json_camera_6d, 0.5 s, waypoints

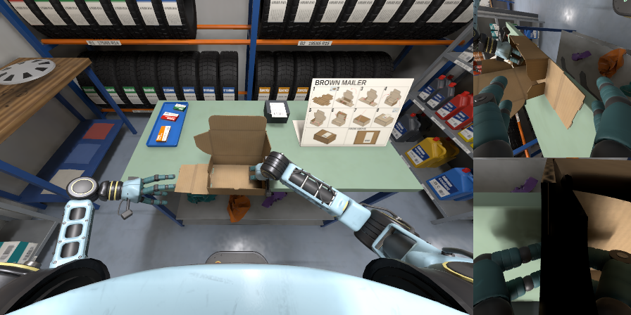R 111 74 689, -1 22 97, -100 0 -1, 3, tips 19 -9 108, 19 10 107, -19 9 108, -19 -10 107. L -251 120 571, 84 11 54, -49 60 64, 112, tips 18 65 131, 19 -66 131, -19 -65 131, -19 65 131. Base. Head 0 55. Camera 1490, 0 -57 -82
{"right": {"position": [0.111, 0.074, 0.689], "rotation": [0.008, 0.975, -0.223, -1.000, 0.005, -0.015], "gripper": 0.003, "thumb": [0.019, -0.009, 0.108], "index": [0.019, 0.010, 0.107], "middle": [-0.019, 0.009, 0.108], "ring": [-0.019, -0.010, 0.107]}, "left": {"position": [-0.251, 0.120, 0.571], "rotation": [0.252, 0.793, -0.554, -0.486, 0.599, 0.636], "gripper": 0.112, "thumb": [0.018, 0.065, 0.131], "index": [0.019, -0.066, 0.131], "middle": [-0.019, -0.065, 0.131], "ring": [-0.019, 0.065, 0.131]}, "base": [0.000, 0.000, 0.000], "head": [-0.002, 0.959]}

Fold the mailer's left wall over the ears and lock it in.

{"right": {"position": [0.111, 0.077, 0.693], "rotation": [0.008, 0.978, -0.208, -1.000, 0.005, -0.014], "gripper": 0.000, "thumb": [0.019, 0.001, 0.100], "index": [0.019, -0.005, 0.093], "middle": [-0.019, -0.007, 0.093], "ring": [-0.019, 0.006, 0.093]}, "left": {"position": [-0.258, 0.169, 0.606], "rotation": [0.343, 0.773, -0.534, -0.304, 0.629, 0.715], "gripper": 0.074, "thumb": [0.018, 0.044, 0.130], "index": [0.019, -0.044, 0.129], "middle": [-0.019, -0.044, 0.130], "ring": [-0.019, 0.045, 0.131]}, "base": [0.000, 0.000, 0.000], "head": [-0.002, 0.959]}
